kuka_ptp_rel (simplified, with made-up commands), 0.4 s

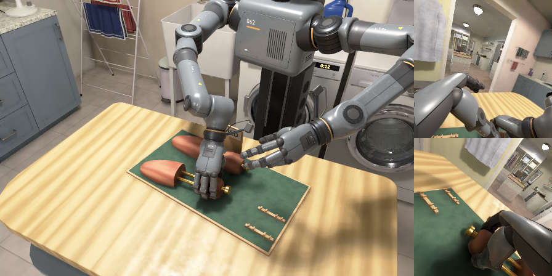R joints 86 10 -79 45 -112 50 -137, 653 178 35, -2 6 -100, 95 31 0, 48, tips 17 14 124, 26 77 125, 6 80 125, -15 78 120. L joints 65 100 -85 110 36 12 115, 631 282 216, 26 -79 -55, -96 -18 -19, 95, tips 16 10 123, 28 -100 125, 6 -104 125, -13 -40 66. Torso joints 630. Camera 1146 548 698, -61 -49 -62, -63 78 0

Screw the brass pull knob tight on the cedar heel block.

R: PTP_REL {A1 0.16, A2 -1.40, A3 -0.87, A4 -1.38, A5 -0.88, A6 0.10, A7 0.23}
R: GRIP(52.6)
R: SET_thumb({thumb_x -1.4, thumb_y -21.9, thumb_z 3.4})
R: SET_index({index_x -0.4, index_y 12.4, index_z 1.4})
R: SET_middle({middle_x 0.0, middle_y 9.8, middle_z 1.4})
R: SET_ring({ring_x 1.0, ring_y 5.1, ring_z 0.7})
L: PTP_REL {A1 0.05, A2 -0.06, A3 -0.07, A4 -0.11, A5 -0.08, A6 0.05, A7 0.09}
L: GRIP(96.0)
